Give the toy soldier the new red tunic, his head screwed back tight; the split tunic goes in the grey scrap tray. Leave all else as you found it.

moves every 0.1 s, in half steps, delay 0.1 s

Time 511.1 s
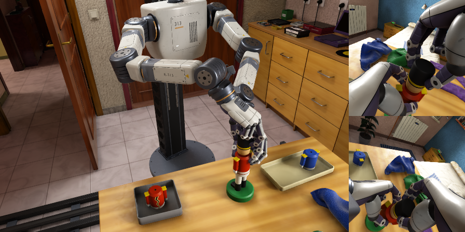C532 R540623400499600500576501435034t515522624i524570625m507571625r490541557l479540552e450581456 L541642401450561438422500563041t515482624i525426625m507426625r490457556l478459551e569600524

R501502498500602500500l500501499
R501502498500610500500r500501499
R501502498500614500500t502511498i499495499m500494498r500501499
R500500497502618501500t502512498i499494499m500493498r500502499
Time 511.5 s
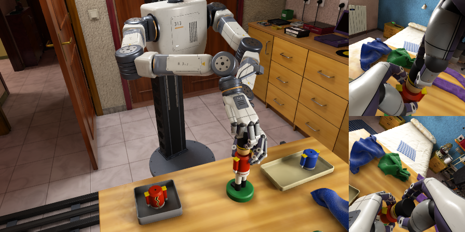C532 R540623400500600500523500403034t515522624i524570625m506571626r490542557l478541551e457580456 L541642401450561438422500563041t515482624i525426625m507426625r490457556l478459551e569600524

R500500497502620501500t502513498
R501500498502608501500t501507499i500497499m500497499r500501500
R502500501502584501500t500501500i500501500m500501500r500499500
Rt500498500i500503500m500503500
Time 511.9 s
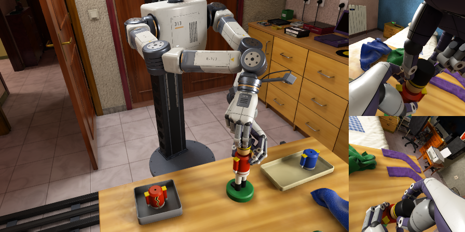C532 R540623400501600500440500420034t514521625i524570625m506571625r490543556l478541551e486578465 L541642401450561438422500563041t515482624i525426625m507426625r490457556l478459551e569600524

R499502502502492501500t501496500i500505500m500504500r500499500e485496495
R498502499500446500500t501495500i500505500m500504500e421502463
R496502499500414500500t500497500i500503500
R497502500500396500500m500502500r500498503l500499501
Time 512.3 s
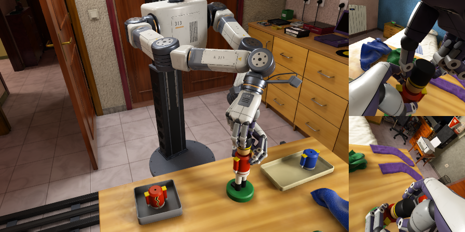C532 R540623400500600500451500413043t515517625i524575625m506576626r490542556l478541551e475578460 L541642401450561438422500563041t515482624i525426625m507426625r490457556l478459551e569601524

R500502500503386500500i500501500r500498506l500498505e382508472
R502502501503384500500r500500505l500499504
R501500498501384498500r500500503
R501500498500388497500r500500502l501500502e433502495
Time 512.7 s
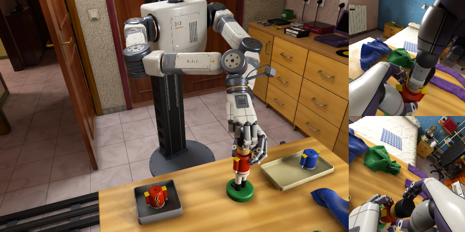C532 R540624400499600501517501401045t514517625i524576625m506577626r490540561l478540555e459580457 L541642401451561438422500563041t515482624i525426625m507426625r490457556l478459551e569600524

R500500497500396497500t501500500r500500502
R500500497500404497500r500500502l500500502
R501502496501408498500r500500502l500500502
R503500497501410498500r500500502
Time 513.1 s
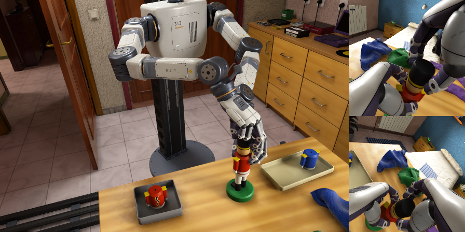C532 R539623400499600500579501438045t515517625i524577625m506577626r490541563l479540557e450581456 L541642401451561438422500563041t515482624i525426625m507426625r490457556l478459551e569600524

R503500497500410500500t500505500i500495500m500494500r500500502l501499502
R501502498500422500500
R501502498500440500500t500505500m500494500
R500502500498484499500t500501499i500500501m500499499
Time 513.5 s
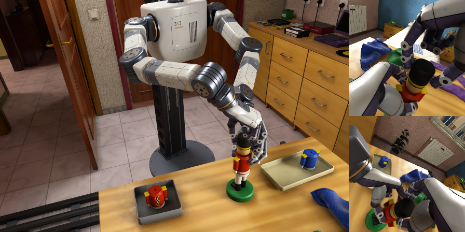C532 R540623400499600500600501494038t515520625i524573625m506573626r490540566l479539559e461583457 L541642401451561438422500563041t515482624i525426625m507426625r490457556l478459551e569600524

R498502499500530500500t500513497i499495499m500494498r500500499l500500499
R497502497500564500500t501525493i499489497m500489496r500500497l500500497e421502490
R498500499500580500500t503531491i499485496m500485495
R500500500498586499500t503527492i499488497m500487495r500500497l501500497
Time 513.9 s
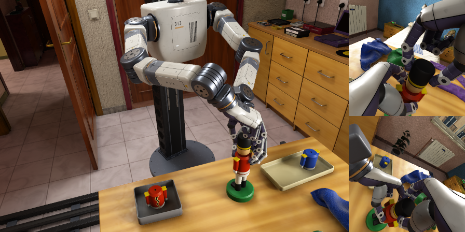C532 R539624400499600500597501476033t515523624i524571625m506570625r490540564l479539558e453582456 L541641401451561438422500563041t515482624i525426625m507426625r490457556l478459551e569600524

R503500500500588500500t502519495i499491498m500489496r500500497l501501497e469492499
R503500500500588500500t502517496m499490497
R503500500500594500500i498492498r500500497l500500498
R503500500500602500500t502517496r500500497l500500498
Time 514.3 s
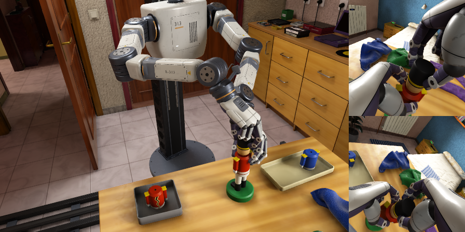C532 R539624400499600500565501424033t515523624i524570625m506571625r491540561l479540554e451580456 L541642401450561438422500563041t515482624i525426625m507426625r490457556l478459551e569601524

R501500498500608500500t502514497i499493499m500491498
R501500498500616500500t502513498i499494499m500492498r499501498l500501498
R501500498500618500500e608490519
R501500498500620500500t502512498i499495499m500493498r500501498l500501499
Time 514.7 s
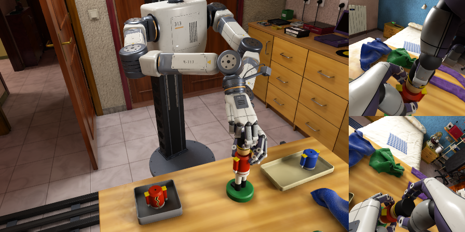C532 R540624400500600500506500400033t515522624i524571625m506570625r490540558l479540552e461579457 L541642401450561438422500563041t515482624i525426625m507426625r490457556l478459551e569600524

R501500498500610500500t501507499i500497500m500496499r500500499
R502500501502588501500t500501500i501500500m500499500r500500501l500499501 Li497516497m500515495
R502500501500550503500t500498500i500502500m500502500l500499501
R500502500502498501500t501497500i500504500m500504500r500500501
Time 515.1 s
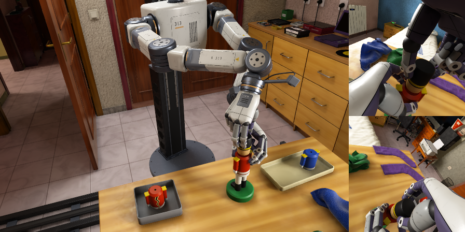C532 R540623400501600500437500422035t514521625i524571626m506571626r490541557l479541552e484578464 L541642401450561438422500563041t515482624i524426625m507426625r490457556l478459551e569600524

R498502499502450501500t501495500i499506500m500506500r500500502l501500502e430502468
R496502499502418501500i500504500m500505500r500498503l501499502
R497502500502398501500t500498500m500502500r500498503l500499505e381504460
R500502503501388498500r500498503
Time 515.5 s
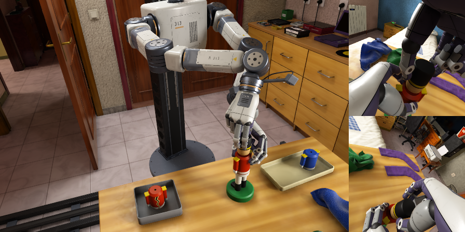C532 R540623400500600500457500410045t515517625i523576626m506577626r490540560l479539554e476578461 L541641401451561438422500563041t515482624i524426626m507426625r490457556l478459551e569600524

R502502501501384498500r500500502l500500503e394508479
R500502500501384498500r500500502l501500502
R498502499501388498500e430502495
R500502497501398498500r500500502l500500502
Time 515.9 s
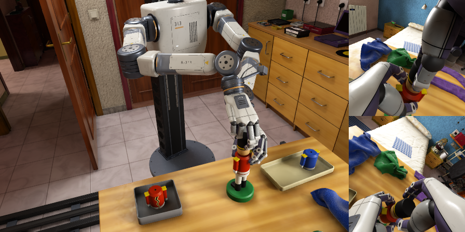C532 R540624400499600500544501410046t515516625i524577626m506577626r490539563l479539558e452579456 L541641401451561438422500563041t515482624i524426626m507426625r490457556l478459551e569600524

R501498496501406498500r500501501
R503500497501412498500r500501501
R501502498501414498500r500501501
R500502497500412500500t500503500i500497500m501497500
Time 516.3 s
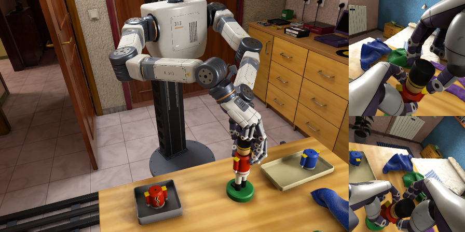C532 R540623400499600500586501449046t515516625i524577626m506577626r490539565l478539560e451581456 L541642401451561438422500563041t515482624i524426626m507426625r490457556l478459551e569600524

R500502497498420499500t500506500i500495500m501494500
R501502498498432499500i500495500
R500502500500454500500t500502500i500498500m500498500
R500500500500478500500t501511498i499495499m499495498r500500499l501501499
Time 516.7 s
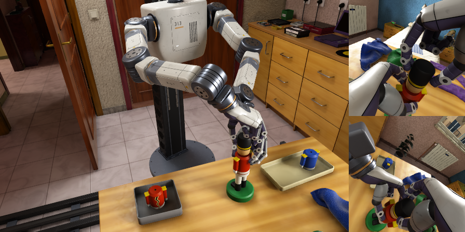C532 R540624400500600500600500506037t515521625i524572626m507572626r490540565l478539560e466581458 L541642401451561438422500563041t515482624i524426626m507426625r490457556l478459551e569600524

R501500498t502523494i499489498m499489496r500500497l501500497
Rt501521495i499491498m500490497l501500497
Rt501517496i499493498m500492497r500500497l501500497
R501500498500508500500t500514497i499495499m500494498r500500497l501500497
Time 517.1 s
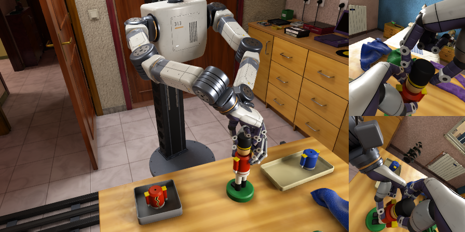C532 R540624400500600500599500511033t515523624i524570625m506571625r490540563l479539557e468581458 L541642401451561438422500563041t515482624i524426626m507426625r490457556l478459551e569600524

R501500498500528500500t500512497m500495498
R500500497500552500500t500511497i500496499r500500497l500500498e427504487
R500500497500570500500l500500498
R498500499500582500500r500501497l500500498
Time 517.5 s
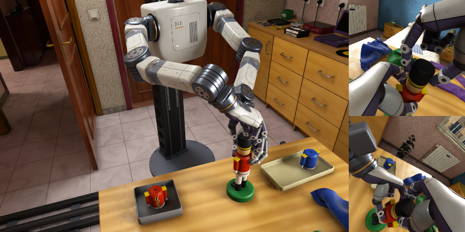C532 R540624400499600500599501487034t515522624i524570625m506571625r491540559l479539554e456582456 L541641401451561438422500563041t515482624i524426626m507426625r490457556l478459551e569600524

R500500500500586500500t501514497i499495499l500501498
R501500498500588500500t501517496i499493499m500492498
R501500498501590498500t502520495i498491498m500490497r499501499e498488499
R501500498501596498500l500501499
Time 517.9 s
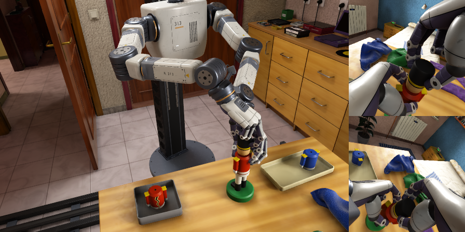C532 R540624400499600500580501439033t515523624i524570625m507571625r491540557l479540552e450580456 L541642401450561438422500563041t515482624i524426626m507426625r490457556l478459551e569600524

R501500498500602500500t502520495i498490498m499489497r499502499
R501500498499610502500i499491498m499490497l500501499
R501500498500614500500t502519495
R500500497500618500500t502518496i499492498e612486520
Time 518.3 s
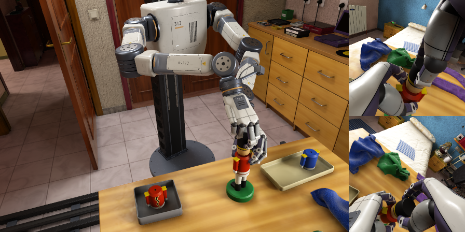C532 R540624400500600500512500401033t514523624i524570625m506571625r490542556l478541551e461578457 L541642401450561438422500563041t515482624i524426626m507426625r490457556l478459551e569600524

R500500497502620501500t502516497m500492498
R500498500500606503500t501508498i499497499m500496499
R502500501502582501500t500501500i500501500m500501500
R499500502502538501500t500498500i500503500m500503500
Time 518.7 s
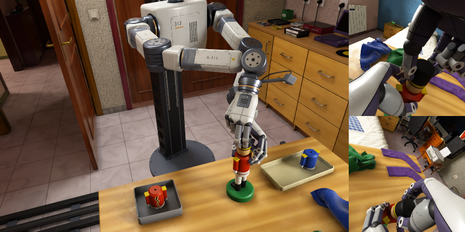C532 R540624400500600500440500420034t514522624i524570625m506571625r490542556l478541551e486576465 L541642401450561438422500563041t515482624i524426626m507426625r490457556l478459551e569600524

R499500502502488501500t501496500i500504500m500504500
R497500500500442500500t501496500i500504500m500503500
R497502497500410500500r500500501l500500501e383504455
R498504499500392500500i500502500m500502500r500500503l500499504
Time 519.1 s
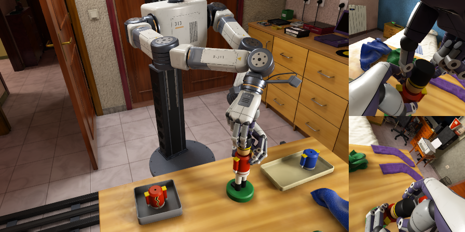C532 R540623400500600500453500412042t514518624i524575625m506575625r490542556l478541551e474577460 L541642401450561438422500563041t515482624i524426626m507426625r490457556l478459551e569600524

R500504500503384500500r500499503l500499503e380502473
R500504503503382500500r500498507l501498505
R500500500501384498500i500501500l500500503
R500500500501390498500r500500504l500500503e440504496
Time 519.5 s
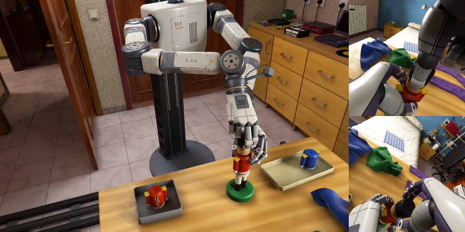C532 R540624400499600500521501402044t514517624i524576625m506577625r490541560l478540555e458577456 L541642401450561438422500563041t515482624i524426626m507426625r490457556l478459551e570601524

R500500497500402497500r500500502l500500502
R501500496500408497500r500500502 Lt502472493i499515496m498515495
R501502498501412498500l501500501
R503500497501414498500l501500501
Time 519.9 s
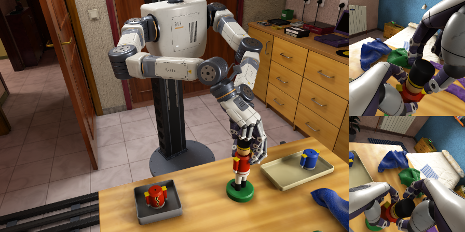C532 R540624400499600500584501446045t515517624i524577625m506577625r490540565l478540558e451581456 L541642401451561438422500563041t515482624i524426626m507426625r490457556l478459551e569601524

R501502498500416500500t500505500i500496500m500495500
R501502498500424500500l500499501
R501502498500440500500i500496500m500495500
R501502498498484499500t500499500i500496500m500497500
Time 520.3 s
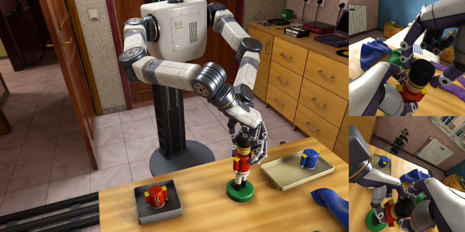C532 R540624400499600501600501499038t515520624i524573625m506573625r490540566l479539559e464581458 L541642401451561438422500563041t515482624i525426625m506426625r490457556l478459551e569601524

R500502497497530500500t501509499m500496499r500500499l501500499e457502492
R497502497499564502500t502522495i499492499m500491497r500500497l501501497
R497500500500580500500t502525494i499491498m500490496
R502500501500586497500t502521494i498489497m500488496r500500497l501500497
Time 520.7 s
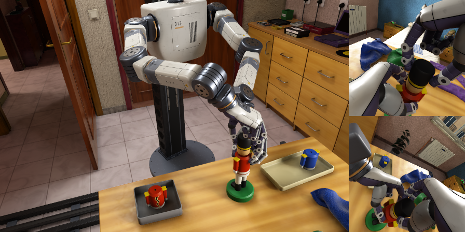C532 R540624400499600500598501483034t515522624i524571625m506571625r490540565l479539558e457582456 L541642401451561438422500563041t516482624i525426625m506426625r490457556l478459551e569600524

R503500500501588498500t502519495r500500497l501500498
R501500498501588498500i499490498l500500498
R501500498500594500500t503520495r500500497l500500498
R503500500500600500500
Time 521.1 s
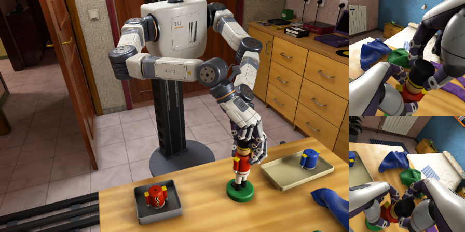C532 R540624400500600500565500424033t514523624i524570625m507570625r490540561l479540555e450578456 L541642401451561438422500563041t516482624i525426625m506427625r490457556l478459551e569600524

R503500500500608500500t503517496i498492498m499490497r500501497l500501498
R501500498500614500500t503516497i498493499m499491498l500501498e583486511
R501500498500618500500t503515497m499492498r500501498 Lt500471493
R501500498502618501500t503514498i499494499r500501498l500501498
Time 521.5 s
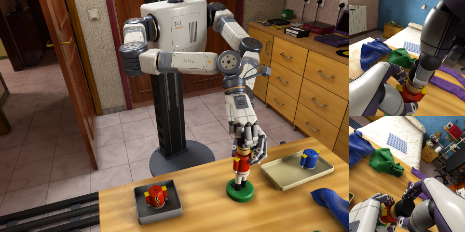C532 R540624400501600500505500400033t514522624i524570625m506570625r490541558l479540553e461576457 L541642401451561438422500563041t516482624i525426625m506426625r490457556l478459551e569601524

R501500498502608501500t502508499i500497499m500496499r500500499l500500499
R501500498500586503500t500501500i500500499m501500500r500500501l500500501
R502502501500548503500t500499500i500503500m500502500
R499502502500498500500t501497499i500505500m500504499r500500501e497494497 Le497502500
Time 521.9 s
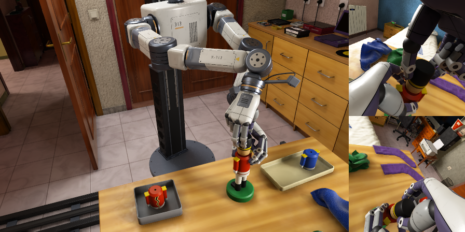C532 R540624400500600500437500422035t513521625i524570625m506571626r490541557l478541551e485576464 L541641401450561438422500563041t515482624i525426625m506427625r490457556l478459551e569601524

R497502500501450498500t501495499i500506500m500506499r500500502l500500501e426494463
R496502499503414500500t501496500i500504500l500500503
R497502500502396501500t501498500l500500503
R502500501500388500500m500500501r500500502l501498505
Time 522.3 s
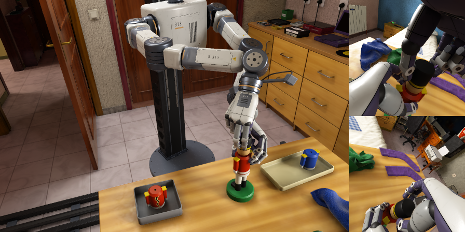C532 R540624400500600500459500409045t514517624i524576625m506577625r490541559l478541554e475575460 L541642401451561438422500563041t515482624i525426625m506427625r490457556l478459551e570601524

R502502501501384498500m500499500l501498503e395508481
R500502500501384498500r500500502l501499503
R500500497501388498500r500500502e436500495
R500502497501398498500
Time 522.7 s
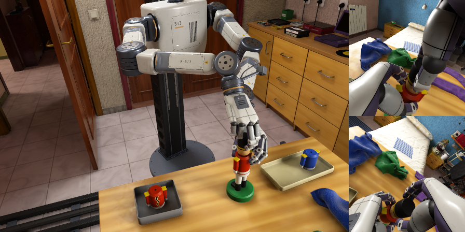C532 R540624400499600500545501411045t515516624i524577625m506577625r490541562l479539558e451577456 L541641401451561438422500563041t515482624i525426625m506427625r490457556l478459551e569600524

R501498496501408498500r500500502l500500501
R503502497501414498500r500500502
R501500498501414498500
R501502498501412498500t500503500i500497500m500497500r500499502
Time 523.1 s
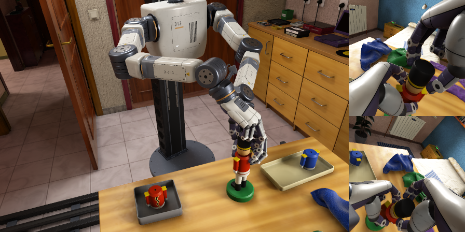C532 R540624400499600500586501449045t515516624i524577625m506577625r490541564l479539559e450579456 L541641401450561438422500563041t515482624i525426625m506427625r490457556l478459551e569601524

R500502497500420500500t500505500i500495500m500496500
R501502498498432499500m500496500
R501500498498458499500t500504500i500496500m500496500
R500500500t500503500
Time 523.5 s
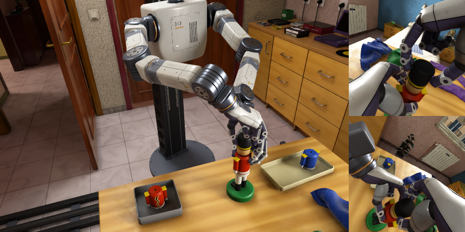C532 R540624400500600500600500502038t515520624i524572625m506573625r490540566l479539560e463581457 L541641401450561438422500563041t515482624i525426625m506427625r490457556l478459551e569601524

R498502499500496500500t500509499i500497500m500497499r500500499l500500499
Rt501522495i499491498m500492497r500500497l500500498
Rt502532490i498485496m500486495l501500497
R501500498499508502500t502527491i498487496m500487495r500500497
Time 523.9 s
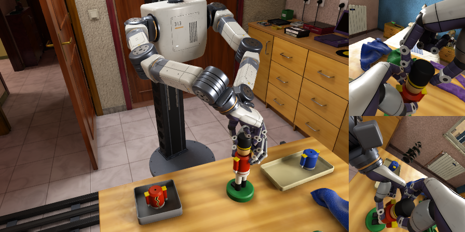C532 R540624400500600500599500510034t516523624i524571625m506571625r490540565l478539559e467581458 L541641401451561438422500563041t515482624i525426625m506427625r490457556l478459551e569601524

R501500498499530502500t501526493i498486497m500486496r500500497l501501497
R500502497500554500500t501523493i499487497m500488496e425502488
R498502499500572500500t501520495i499490498m500490498r500500497l500500498
R498502499500582500500t501516496i499492498m500492498r500500497l500500498
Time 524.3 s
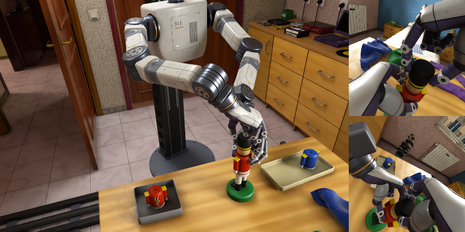C532 R540624400499600500599501485032t515523624i524570625m506570625r491540561l479540555e455581456 L541641401450561438422500563041t515482624i525426625m506427625r490457556l478459551e569600524

R501502498501586498500t501511498i499495499m500494499l500500498
R501502498501588498500t502508499i499496500m500496499r499501498l500501498e480490499
R501502498500588500500t502506499i499497499m500497499e502504501
R501502498500596500500t502506499i499497499r499502499l500501499
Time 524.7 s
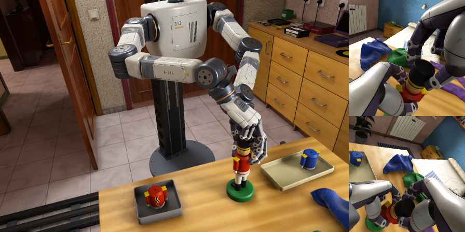C532 R540624400500600500573500432034t515522624i524570626m507571625r490540558l479540552e450579456 L541641401450561438422500563041t515482624i525426625m506427625r490457556l478459551e569600524

R501502498500602500500t502505499i499498499r500502500l500501500
R501502498500608500500t502507499i499496500m499495499r500501501l500500501
R501502498500616500500t502512497i499494499m499493498e596488512
R501502498500620500500t502517496i499491498m499491497r500501499l500500499
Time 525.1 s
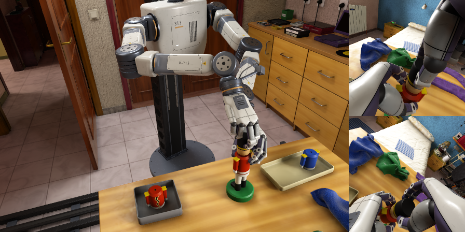C532 R540624400501600500510500400034t515522624i524570625m506571625r490542558l478541553e462578457 L541641401450561438422500563041t515482624i525426625m506427625r490457556l478459551e569600524

R501502498502618501500t502515497i499493498m500493498
R501500498502602501500t501507499i499497499m500497499r500500499l500500499
R500500500502580501500t500499500i500501500m500501500r500499501l500500501
R500500500502532501500t501497500i500503500m500503500
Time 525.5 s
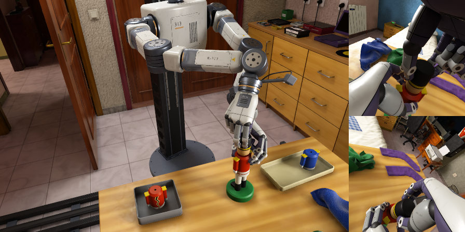C532 R540624400501600500439500421034t514521624i524570625m506571625r490542557l478541552e486577465 L541641401450561438422500563041t515482624i525426625m506427625r490457556l478459551e569601524

R500502500502482501500t501495500i500505500m500505500e475494489
R498502499500436500500i500505500m500504500 Lt500471492i497515497m500514496
R497502500500408500500i500504500
R497502500500390500500t500499500r500500503l501498503
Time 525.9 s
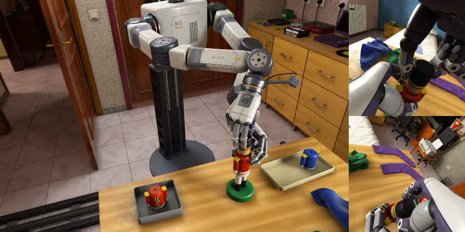C532 R540624400500600500447500415043t515517624i524575625m506575625r490542558l478541553e480577462 L541641401450561438422500563041t515482624i524426625m506427625r490457556l478459551e569601524

R500502500502384501500r500500504l500499503e388506474
R501500498503384500500l500500503
R500500500501384498500r500500503l500500503e418504490
R500502500500392497500l501500502
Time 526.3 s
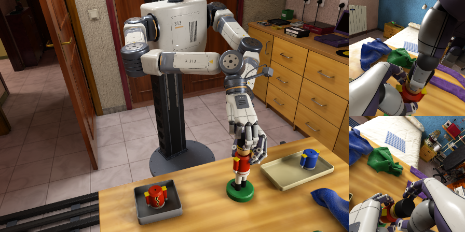C532 R540624400499600501533501406045t515516624i524577625m506576625r490542562l478540556e453578456 L541641401451561438422500563041t515482624i523426625m506426625r490457556l478459551e569600524

R500500497500402497500r500500502
R501500496501410498500m501501500r500500502l501500501e490512502
R501500496501412498500l500500501
R503500497501414498500r500499501l500500501
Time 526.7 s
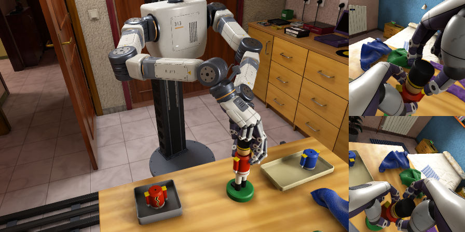C532 R539624400499600500585501447046t515516624i524577625m506577625r490542565l479540558e451581456 L541641401451561438422500563041t515482624i523426625m506426625r490457556l478459551e569600524

R501502498500416500500t500505500i500495500m500495500r500499501l500499501
R501500498500424500500m500495500r500499501
R501502498500444500500t500505500m500495500
R501502498498490499500t500504500i500497500m500496500
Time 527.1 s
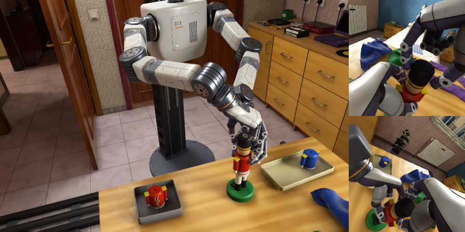C532 R540624400499600500600501495039t515519624i524573625m507573625r490541566l478539559e461582457 L541641401451561438422500563041t515482624i523426625m506426625r490457556l478459551e569600524

R500502497500536500500t500507499i499497500m500497499
R497502497500566500500t501520495i499491498m499492497r500500497l501501498e424502490
R498502499500580500500t503531490i498486496m499486495
R500502500498586499500t503527492m499487496r500500497l501501497
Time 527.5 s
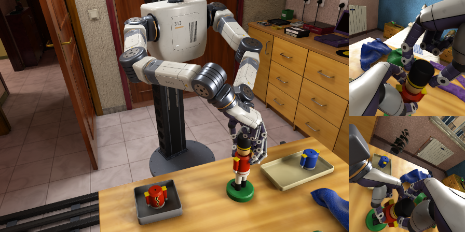C532 R540624400499600500597501474033t515523624i524571625m506571625r490540564l479539558e453581456 L541641401451561438422500563041t515482624i523426625m506426625r490457556l478459551e569601524

R501502498500588500500m500486496r500500497
R501500498500588500500t503523493i499488497m500488496r500500497l500500498
R501502498500592500500t503520495i499490498m500490497r500500497l500500498
R501502498500600500500t502517496i499491499m500492498r500500497l500500498
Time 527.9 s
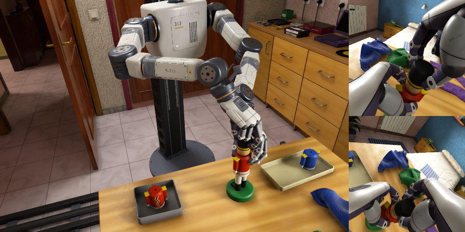C532 R540624400499600500570501428032t515523624i524570625m506570625r490540561l479540556e450579456 L541641401450561438422500563041t515482624i523426625m506426625r490457556l478459551e569601524

R501502498501608498500t502514497i499493499m500493498l500501498
R501502498500616500500t502512498i499494499m500494499r500501497l500501498
R501502498500618500500t502510499i499495499m500495499l500501498
R501502498502620501500t502508499i499496499m500496499l500501498e630492533
